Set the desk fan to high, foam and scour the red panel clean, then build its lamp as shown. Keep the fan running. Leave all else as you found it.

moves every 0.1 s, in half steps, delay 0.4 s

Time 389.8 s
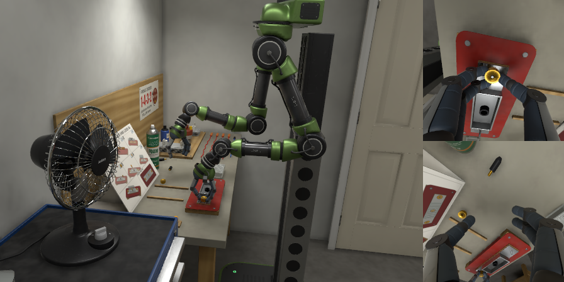C517 R466643652500600500579500562065t500459645i512540647m488540647e564604671 L501661570501600500400501503013t500516644i512482647m488490645e602592553

hold
hold
hold
hold
hold
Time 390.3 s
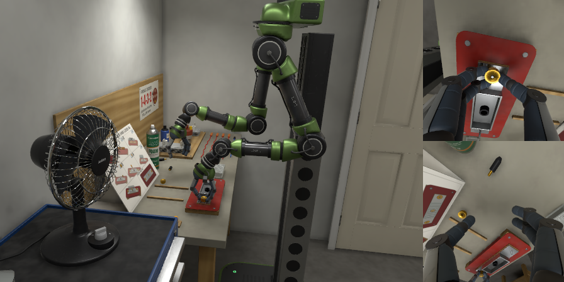C517 R466643651500600500579500562065t500459645i512540647m488540647e564604671 L501661570501600500400501503013t500516644i512483647m488490645e602592553

hold
hold
hold
hold
hold
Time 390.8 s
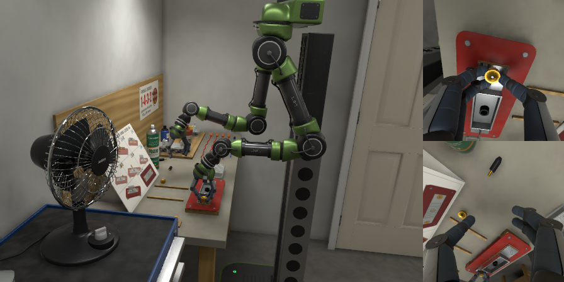C517 R466643651500600500579500562065t500459645i512540647m488540647e564604671 L501661570501600500400501503013t500516644i512483647m488490645e602592553

hold
hold
hold
hold
hold
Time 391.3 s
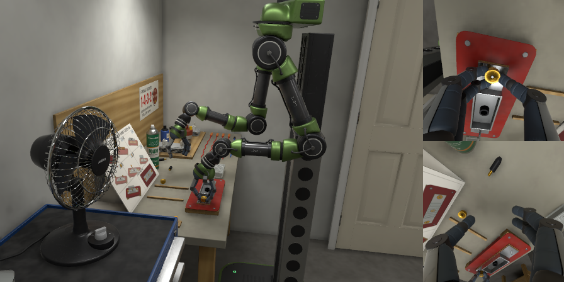C517 R466643651500600500579500562065t500459645i512540647m488540647e564604671 L501661570501600500400501503013t500516644i512483647m488490645e602592553

Lt500467481i500537479m500521489
hold
hold
hold
hold
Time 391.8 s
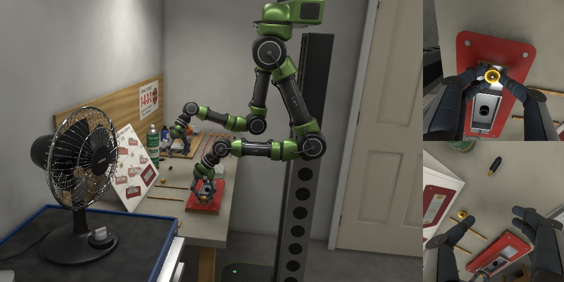C517 R466643651500600500579500562065t500459645i512540647m488540647e564604671 L501661570501600500400501503013t500516644i512483647m488490645e602592553

hold
hold
hold
hold
hold
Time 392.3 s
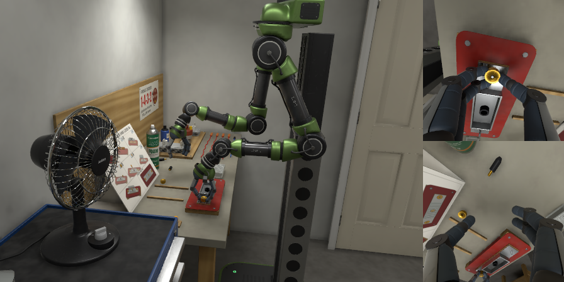C517 R466643651500600500579500562065t500459645i512540647m488540647e564604671 L501661570501600500400501502013t500516644i512483647m488490645e602592553

hold
hold
hold
hold
hold
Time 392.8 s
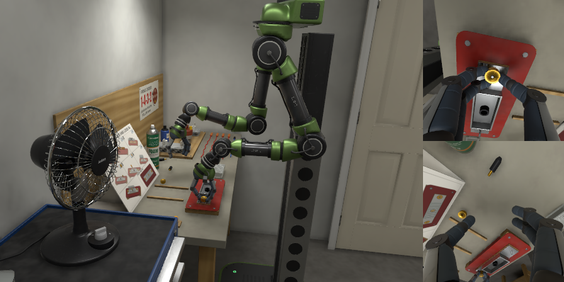C517 R466643651500600500579500562065t500459645i512540647m488540647e564604671 L501661570501600500400501502013t500516644i512483647m488490645e602592553

hold
Lt500468482i500537478
hold
hold
hold
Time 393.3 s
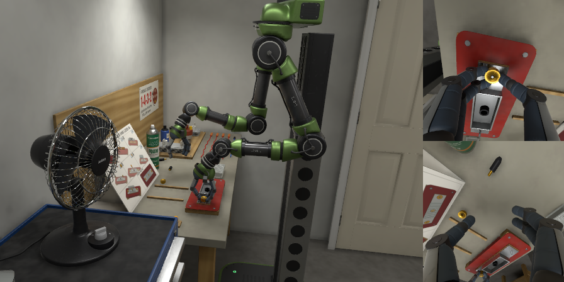C517 R466643651500600500579500562065t500459645i512540647m488540647e564604671 L501661570501600500400501502013t500516644i512483647m488490645e602592553

hold
hold
hold
hold
hold
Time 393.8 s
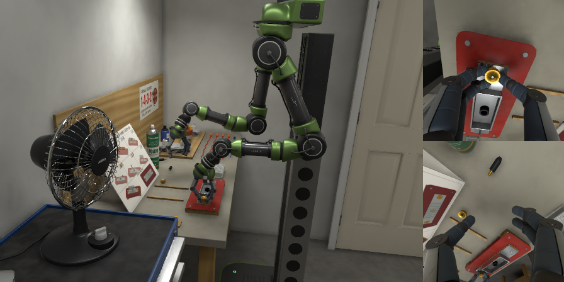C517 R466643651500600500579500562065t500459645i512540647m488540647e564604671 L501661570501600500400501502013t500516644i512483647m488490645e602592553

hold
hold
hold
hold
hold
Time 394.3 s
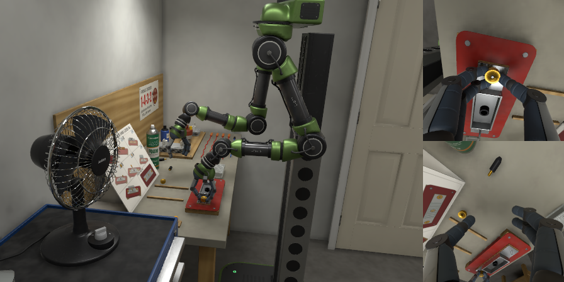C517 R466643651500600500579500562065t500459645i512540647m488540647e564604671 L501661570501600500400501502013t500516644i512483647m488490645e602592553

hold
hold
hold
Li500537477m500520490
hold
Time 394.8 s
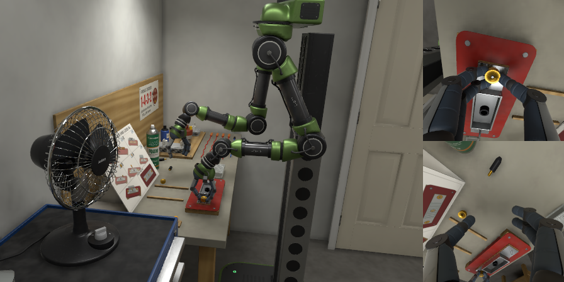C517 R466643651500600500579500562065t500459645i512540647m488540647e564604671 L501661570501600500400501502013t500516644i512483647m488490645e602592553

hold
hold
hold
hold
hold
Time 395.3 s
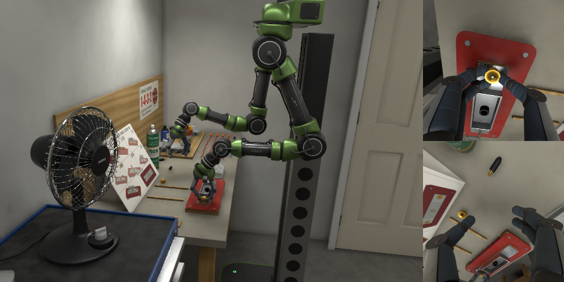C517 R466643651500600500579500562065t500459645i512540647m488540647e564604671 L501661570501600500400501502013t500516644i512483646m488490645e602592553

hold
hold
hold
hold
hold
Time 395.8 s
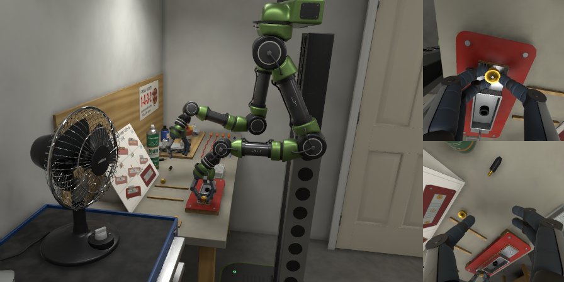C517 R466643651500600500579500562065t500459645i512540647m488540647e564604671 L501661570501600500400500502013t500516644i512483646m488490645e602592553

hold
hold
hold
hold
hold
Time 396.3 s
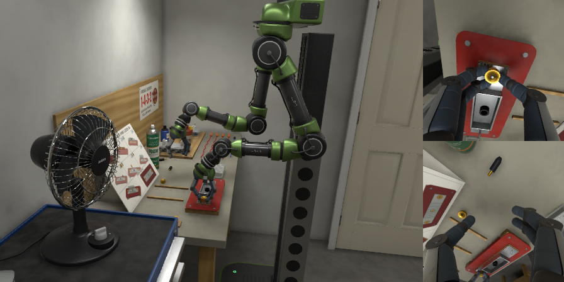C517 R466643651500600500579500562065t500459645i512540647m488540647e564604671 L501661570501600500400500502013t500516644i512483646m488490645e602592553

hold
hold
hold
hold
hold
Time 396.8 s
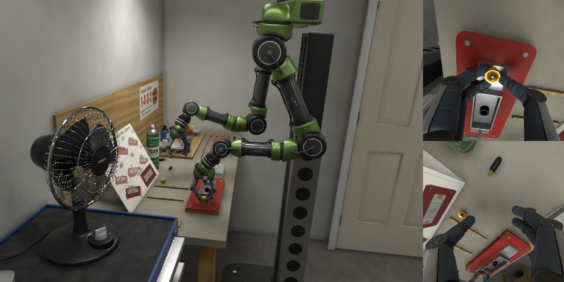C517 R466643651500600500579500562065t500459645i512540647m488540647e564604671 L501661570501600500400500502013t500516644i512483646m488490645e602592553

hold
hold
Lt500468483i500538477
hold
hold
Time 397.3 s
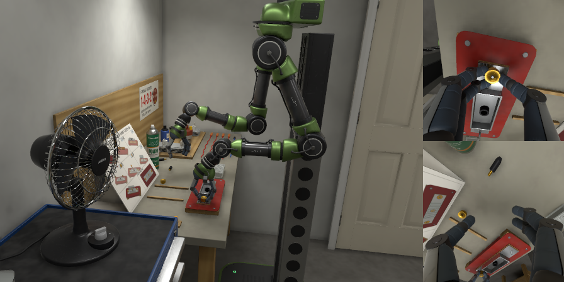C517 R466643651500600500579500562065t500459645i512540647m488540647e564604671 L501661570501600500400500502013t500516644i512483646m488490645e602592553

hold
hold
hold
hold
hold
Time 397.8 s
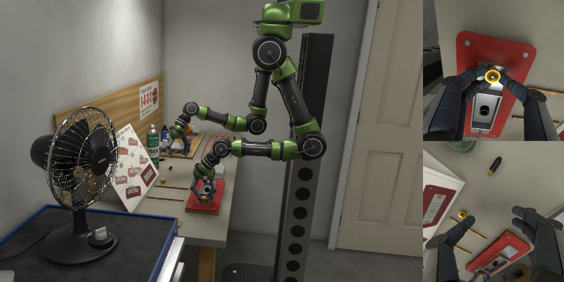C517 R466643651500600500579500562065t500459645i512540647m488540647e564604671 L501661570500600500400500502013t500516644i512483646m488490645e602592553

hold
hold
hold
hold
hold
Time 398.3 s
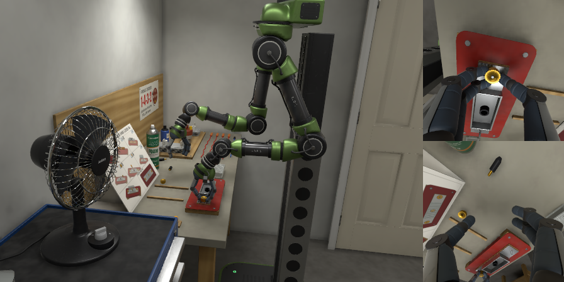C517 R466643651500600500579500562065t500459645i512540647m488540647e564604671 L501661570500600500400500502013t500516644i512483646m488490645e602592553

hold
hold
Lt500480491i500525488m500512495
L500498498500502500500t500496499i500505499m500502500
Lt500501500i500499500m500499500
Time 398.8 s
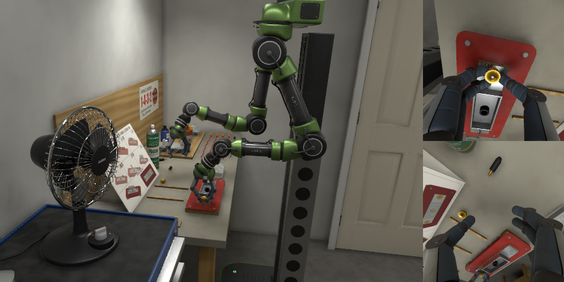C517 R466643651500600500579500562065t500459645i512540647m488540647e564604671 L501661570500600500400500502013t500516644i512483646m488490645e602592553

L502500498500498500500t500502500i500498500m500498500
L502500498500478500500t500503499i500498499m500497499
L502500498500456500500t500505500i500497500m500493500
L502498498500438502500t500506500m500490500
L502498498500432502500t500504501m500491501
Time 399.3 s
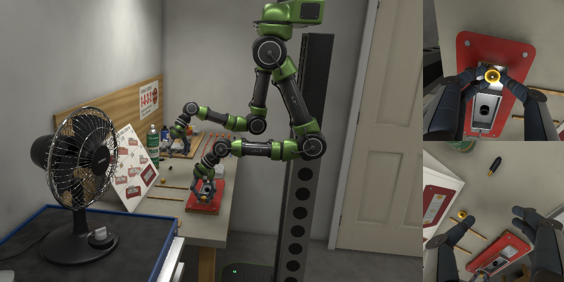C517 R466643652500600500579500562065t500459645i512540647m488540647e564604671 L501661570501600500400501503017t500518645i512480647m488488646e602592554

L502498498498430502500t500501501i500499500m500495501
L500498500498430500500
L502498500498430500500
L502498500500430500500m500501500
L502498498500430500500
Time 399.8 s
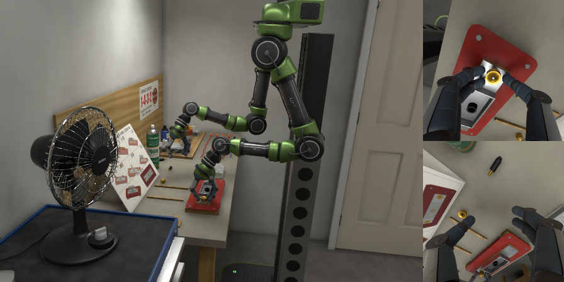C517 R466643651500600500579500562065t500459645i512540647m488540647e564604671 L502661570500600501406500466030t500524645i512477647m488478646e600593548

L502498500500434500500
L502498500500454500500
L502498500500476500500
Lm500499500
hold
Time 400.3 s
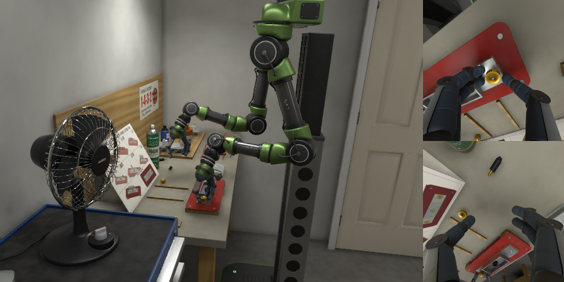C517 R466643651500600500579500562065t500459645i512540647m488540647e564604671 L502661569499600500433500426029t500524645i512477647m488478647e592596546

hold
hold
hold
hold
hold
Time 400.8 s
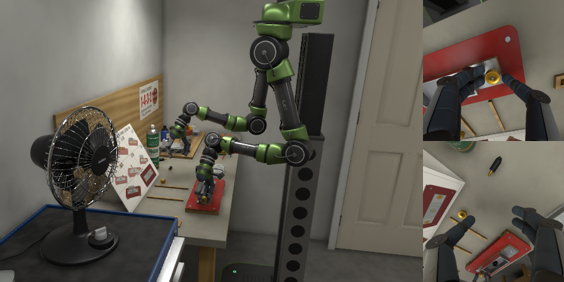C517 R466643651500600500579500562065t500459645i512540647m488540647e564604671 L502660569499600500450500414029t500524645i512477647m488478647e588597547

hold
L502500502
hold
hold
hold
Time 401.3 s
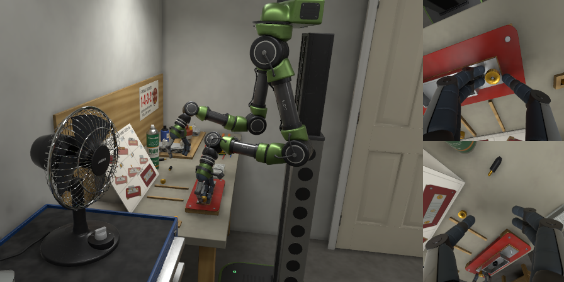C517 R466643651500600500579500562065t500459645i512540647m488540647e564604671 L502660569499600500449500414029t500524645i512477647m488478647e588597547

hold
hold
hold
hold
hold
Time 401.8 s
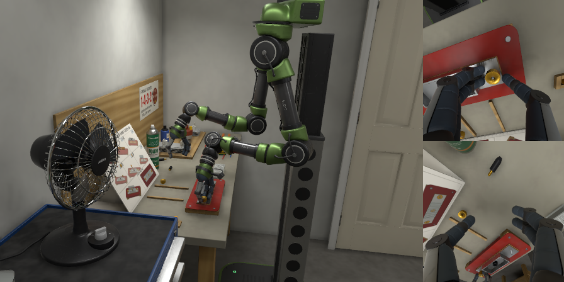C517 R466643651500600500579500562065t500459645i512540647m488540647e564604671 L502660569499600500449500414029t500524645i512477647m488478646e588597547

hold
hold
hold
Lm500498501
hold
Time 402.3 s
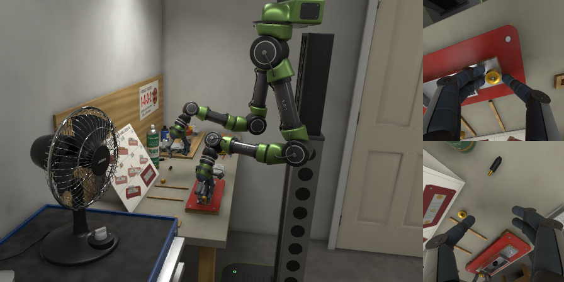C517 R466643651500600500579500562065t500459645i512540647m488540647e564604671 L502660569499600500449500414029t500524645i512477647m488478646e588597547

hold
hold
hold
Lm500498500
hold
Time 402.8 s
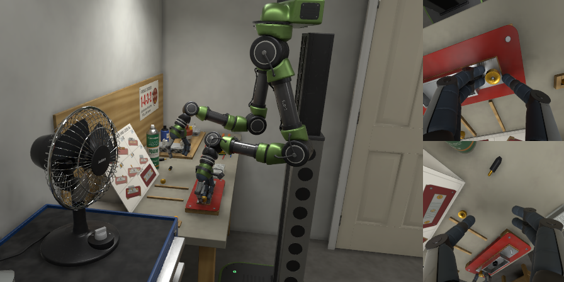C517 R466643651500600500579500562065t500459645i512540647m488540647e564604671 L502660569499600500449500414029t500524645i512477647m488478647e588597547

hold
hold
L500500502t500495500i500506500m500504500
L500500502498502498500m500505500
Lt500495500i500506500
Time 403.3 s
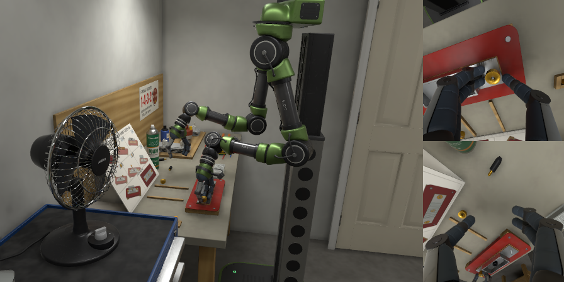C517 R466643651500600500579500562065t500459645i512540647m488540647e564604671 L502660569499600500449500414029t500524645i512477647m488478647e588597547

Lt500498500i500506500m500505500
Lt500501500i500506500m500505500
L502500500500502500500i500501499m500505500
L500500500500514500500t500491497i500507497m500505498
L500500500500526500500t500475488i500519491m500516492
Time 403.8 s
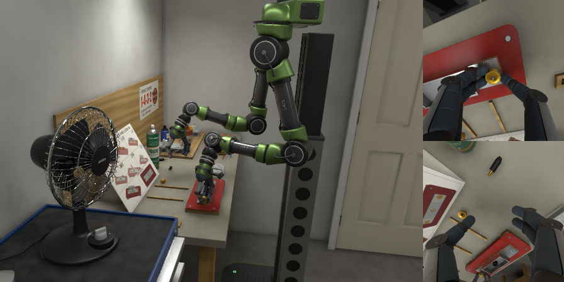C517 R466643651500600500579500562065t500459645i512540647m488540647e564604671 L501661569500600499449500414020t500520646i512482647m488482647e588598547

L500500500500536500500t500464478i500530485m500526486
L502498500500540500500t500470484i500526488m500522490
L502498502500542500500t500469483i500529486m500523489
L502498502500544502500t500466480i500532484m500526487
L502498502500544502500t500463476i500534481m500529484
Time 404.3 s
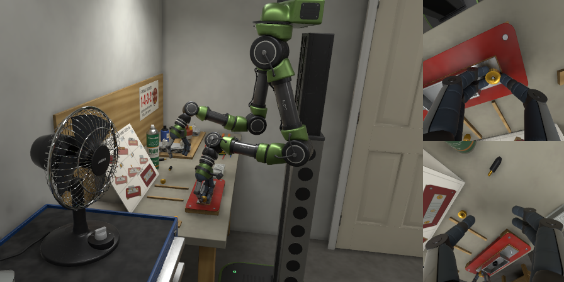C517 R466643651500600500579500562065t500459645i512540647m488540647e564604671 L501661569501600499441500420015t500517644i512484647m488486646e589597547

L502498502500544502500
L502496500500544500500
L502496500500544500500
L502498500500544502500
L502498502500542502500
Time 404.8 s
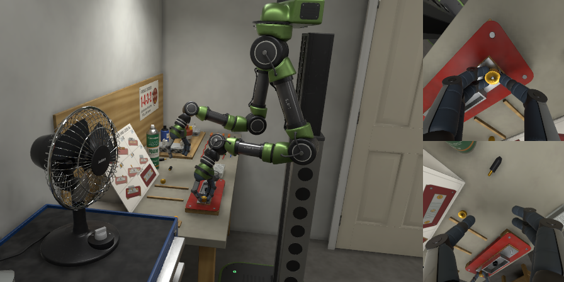C517 R466643651500600500579500562065t500459645i512540647m488540647e564604671 L501661569500600500418500443014t500516644i512484646m488487646e594595546

L502498502500534502500
L504498497500524500500t500464477i500536480m500527485
L502498498500518500500
L502498498500516500500
L504498497500514502500i500537480m500525486
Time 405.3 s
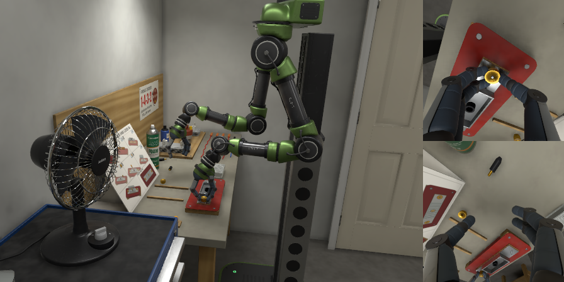C517 R466643652500600500579500562065t500459645i512540647m488540647e564604671 L501661570501600500404500471013t500516643i512483647m488488645e599593548

L504498497500516502500
L504498497500524500500
L502498498500532500500
L502498498500526500500
hold
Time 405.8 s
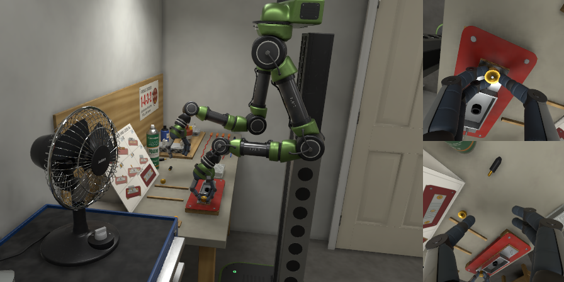C517 R466643652500600500579500562065t500459645i512540647m488540647e564604671 L501661570500600500401500484013t500516643i512483647m488489645e600592550

L503498495t500465478i500539478m500522487
hold
Lm500520489
hold
hold
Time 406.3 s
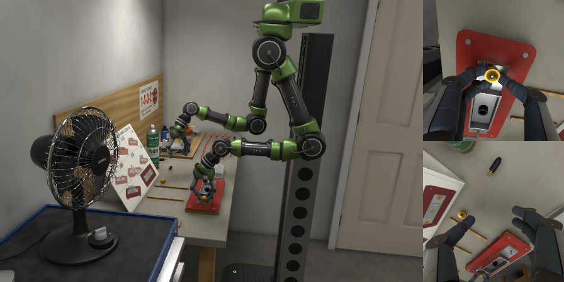C517 R466643652500600500579500562065t500459645i512540647m488540647e564604671 L501661571501600500400501500011t500515643i512482647m488492644e602592553

hold
hold
hold
hold
Li500540477m500518490
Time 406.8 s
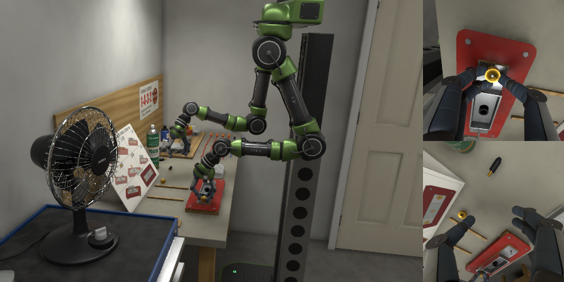C517 R466643652500600500579500562065t500459645i512540647m488540647e564604671 L501661571501600500400501501011t500515643i512482647m488493644e602592553

hold
hold
hold
hold
hold
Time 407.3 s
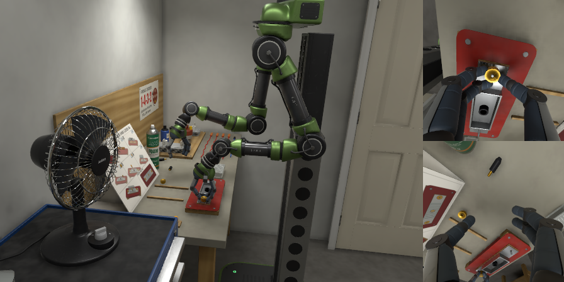C517 R466643652500600500579500562065t500459645i512540647m488540647e564604671 L501661571501600500400501501011t500515643i512482647m488493644e602592553

hold
hold
hold
hold
Lt500465479i500540476m500517491
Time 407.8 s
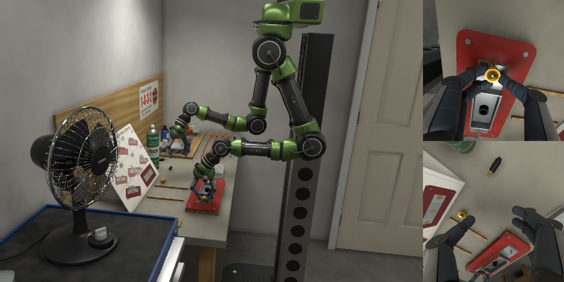C517 R466643652500600500579500562065t500459645i512540647m488540647e564604671 L501661571501600500400501501011t500515643i512482647m488493644e602592553

hold
hold
hold
hold
hold
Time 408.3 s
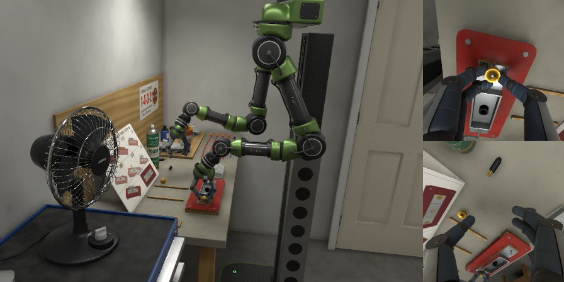C517 R466643652500600500579500562065t500459645i512540647m488540647e564604671 L501661571501600500400501501011t500515643i512482647m488493644e602592553

hold
Lt500466479i500541475
hold
hold
hold
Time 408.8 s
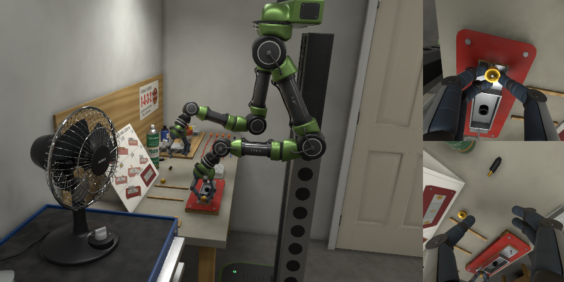C517 R466643652500600500579500562065t500459645i512540647m488540647e564604671 L501661571501600500400501501011t500515643i512482647m488493644e602592553

hold
hold
hold
hold
hold
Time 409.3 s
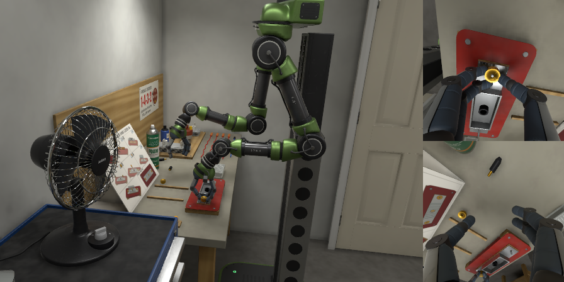C517 R466643652500600500579500562065t500459645i512540647m488540647e564604671 L501661571501600500400501501011t500515643i512482647m488493644e602592553

hold
L502500498500500500500i500541474m500516492
hold
hold
hold
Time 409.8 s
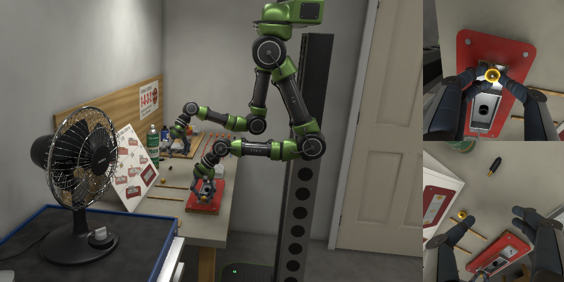C517 R466643652500600500579500562065t500459645i512540647m488540647e564604671 L501661571501600500400501501011t500515643i512482647m488493644e602592553

L502500500500500500500
hold
hold
hold
Lt500466480i500542473m500515493
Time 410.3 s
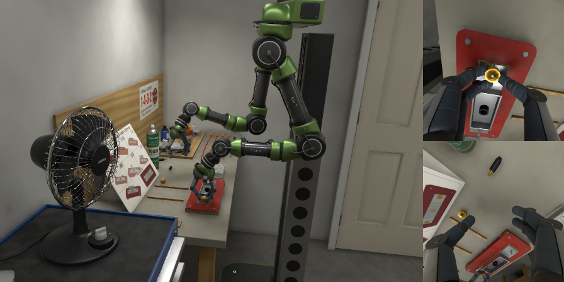C517 R466643651500600500579500562065t500459645i512540647m488540647e564604671 L501661571501600500400501501011t500515643i512482647m488493644e602592553

L502500500500500500500
hold
hold
hold
R478510468t500507500i500493500m500493500 Lt500478490i500528486m500509496
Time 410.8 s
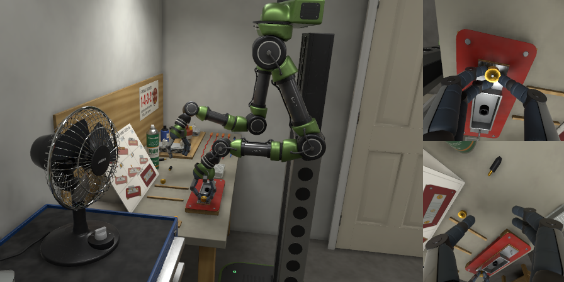C517 R466643651500600500579500562065t500459645i512540647m488540647e564604671 L501661571501600500400501502010t500515643i512482647m488493644e602592552

R451524436t500512500i500488500m500488500 Lt500496499i500505499m500502500
R430532401t500501500i500499500m500499500 Lt500501500i500499500m500499500
R428538390t500508499i500494499m500494499 Lt500502500i500498500m500498500
R443546403t500504500i500496500m500496500 Lt500503499i500497499m500497499
R462550428 L499496496500498500500t500506500i500495500m500491500
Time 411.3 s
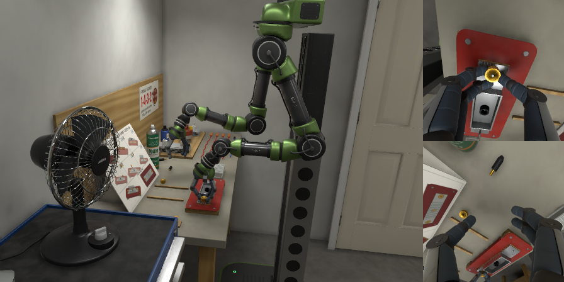C517 R464644649500600500579500562058t500462646i512537647m488537647e563604671 L501661571501600500400501502011t500516643i512482647m488493644e602592552

R482538461t500504500i500497500 L492470481500486500500t500509501i500495500m500484501
Rt500514496i500489498m500489498 L481444463500472498500t500506502i500496500m500482502
Rt500505499i500496499m500496499 L459446436499448496500i500499499m500485501
Rt500497501i500501500m500501500 L443468415499426494500m500495501
Ri500505501 L432486401499412494500i500501500m500501500
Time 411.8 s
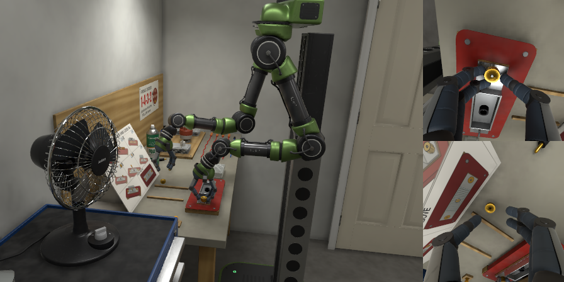C517 R451654629501600500579499562042t500470645i512529647m488530647e548601665 L501661570501600500400501501023t500521644i512477647m488486645e602592552

L430492397497406496500m500504500
L432494399496406501500
Rt500499500 L435494403494406503500
L442496411495414505500
L451496426493426505500
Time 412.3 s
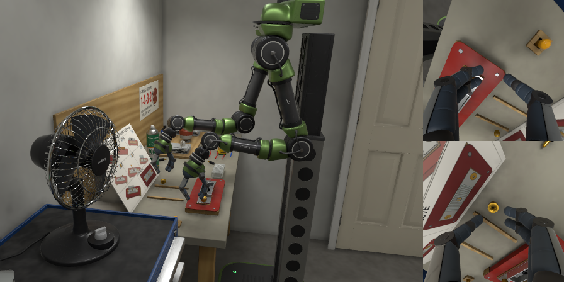C517 R451655628500600500579500562036t500473645i512526646m488527646e547601665 L492653557504600501408504462036t500526645i512475646m488471646e592597562

L469496453495452505500
hold
L497498496
L502498500498500500500
hold
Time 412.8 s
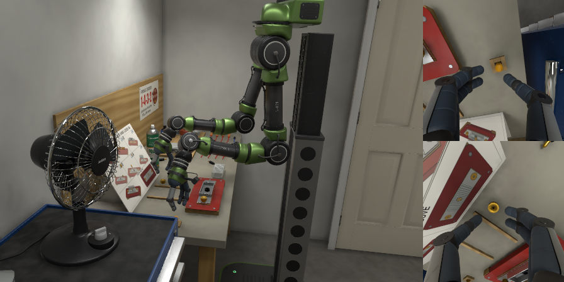C517 R451655628500600500579500562040t500471646i512528646m488528646e547601665 L477652535501600501456501410034t500526645i512475647m488474646e570603564

hold
L502500502
hold
hold
hold
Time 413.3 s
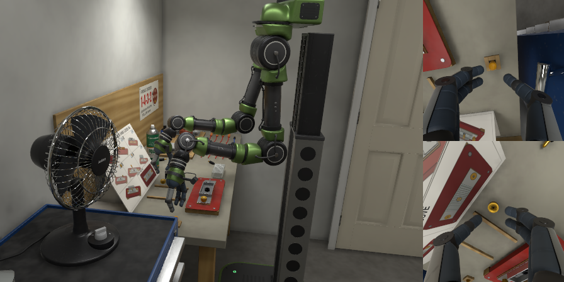C517 R451655628500600500579500562040t500471646i512528646m488528646e547601665 L476652533500600500461500408034t500526645i512475647m488474646e567604564

hold
hold
hold
hold
hold
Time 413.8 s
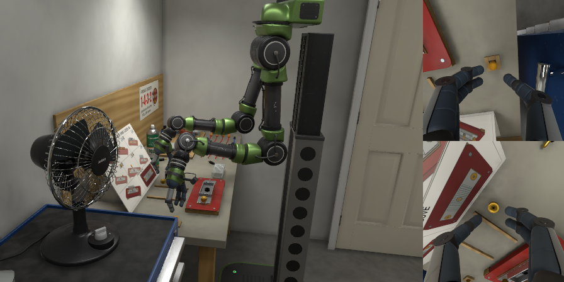C517 R451655628500600500579500562040t500471646i512528646m488528646e547601665 L476652533500600500461500408034t500526645i512475647m488474646e567604564

hold
hold
hold
hold
hold
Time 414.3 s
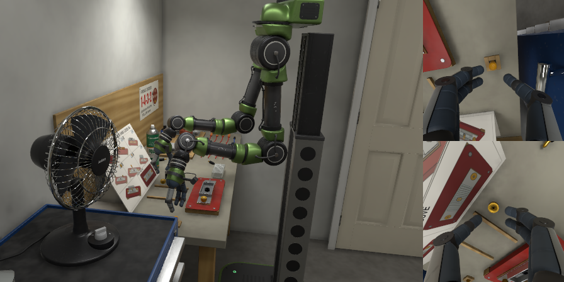C517 R451655628500600500579500562040t500471646i512528646m488528646e547601665 L476652533500600500461500408034t500526645i512475647m488474646e567604564

hold
hold
hold
hold
hold
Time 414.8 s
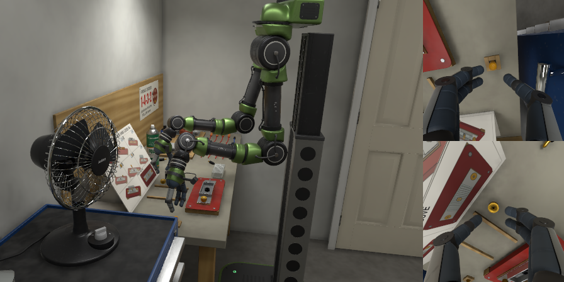C517 R451655628500600500579500562040t500471646i512528646m488528646e547601665 L476652533500600500461500408034t500526645i512475647m488474646e567604564

hold
hold
hold
hold
hold
